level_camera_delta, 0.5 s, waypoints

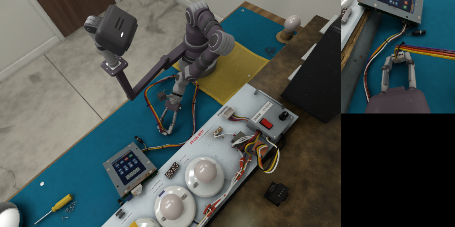R -100 686 291, -40 58 -71, -88 0 48, 31. Camera 1575, -10 89 45, 99 12 0

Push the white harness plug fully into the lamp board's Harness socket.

R508502515537501478488
